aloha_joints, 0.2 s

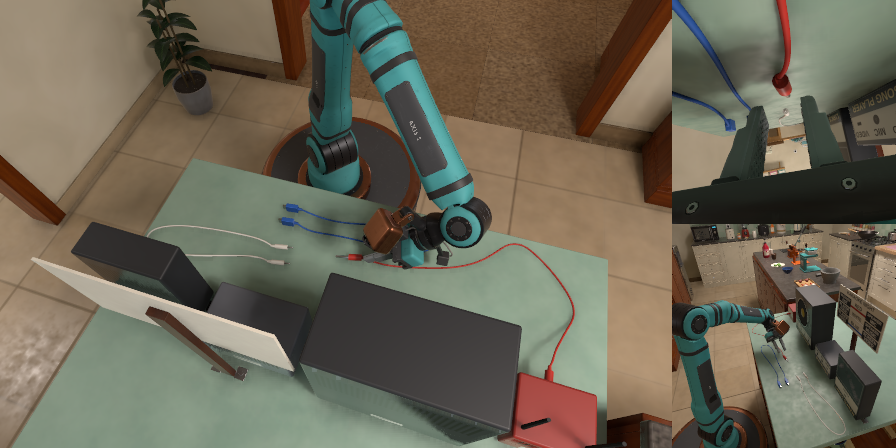R joints -47 2 119 -41 93 135, 484 243 44, 19 -77 -61, 97 24 0, 28. Camera 903 339 881, -47 -20 -86, -31 95 -4
[-0.827, 0.040, 2.082, -0.720, 1.617, 2.353, 0.26]

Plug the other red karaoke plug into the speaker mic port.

[-0.818, 0.045, 2.099, -0.737, 1.609, 2.361, 0.26]
